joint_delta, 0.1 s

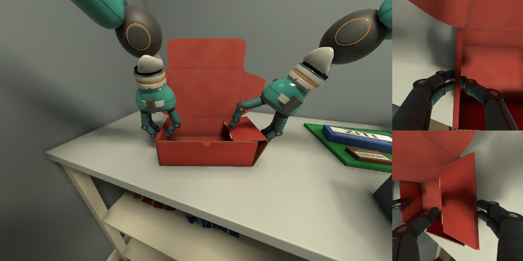R joints 106 61 -119 101 -64 20 -44, 518 -139 901, 27 46 -84, -2 -87 -49, 71, tips 0 -44 146, 12 43 147, -12 45 147. L joints 117 35 -127 93 -83 39 -15, 532 93 883, 28 0 -96, -2 -100 0, 3, tips 0 10 144, 12 -10 146, -12 -10 146. Torso joints 483. Base. Head 0 28. Camera 199 0 1067, 88 0 -47, 0 -100 0

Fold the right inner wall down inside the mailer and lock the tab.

R444527553503530490444499t500499500i500499500m500497500 L495498498498498497501497t500469480i500525487m500524487 B500500500
